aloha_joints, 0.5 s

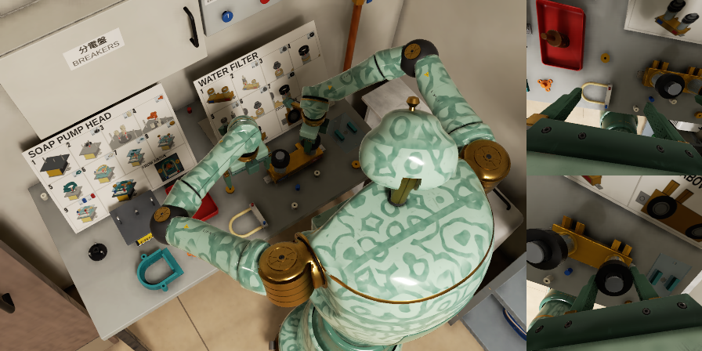R joints 99 17 -126 87 -101 64 -171, 476 -98 94, 0 0 -100, 66 -75 0, 56. L joints 74 35 -80 106 110 -114 107, 436 138 160, 0 0 -100, 0 -100 0, 110. Torso joints 379. Base. Camera -229 424 1502, 42 -21 -88, -49 -87 -2
[1.285, 0.606, -1.391, 1.848, 1.918, -1.983, 1.859, 1.00, 1.733, 0.289, -2.206, 1.526, -1.756, 1.123, -2.991, 0.51, 0.379, 0.000, 0.000, 0.000]

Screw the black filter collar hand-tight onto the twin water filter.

[1.285, 0.605, -1.390, 1.845, 1.918, -1.983, 1.858, 1.00, 1.699, 0.306, -2.156, 1.512, -1.801, 1.178, -2.123, 0.42, 0.379, 0.000, 0.000, 0.000]
